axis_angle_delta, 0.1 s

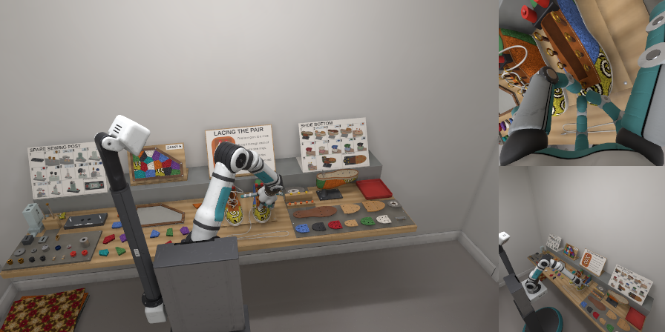R 537 -289 110, 50 20 -84, -86 -3 -52, 13, tips 0 -15 133, 113 -37 129, 9 11 133, -8 11 133, -111 -36 131. Base. Camera -838 -131 1203, 85 -6 -53, -10 -99 -5

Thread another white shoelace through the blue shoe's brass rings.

position: -0.1 -0.2 0.0; rotation: 0.42 -0.05 0.91 6.1; gripper: 1.3; thumb: 0.0 -0.1 0.0; index: 0.0 0.0 0.0; middle: 0.1 0.0 0.0; ring: 0.0 0.0 0.0; little: -0.2 -0.1 -0.2
base: 0.0 0.0 0.0
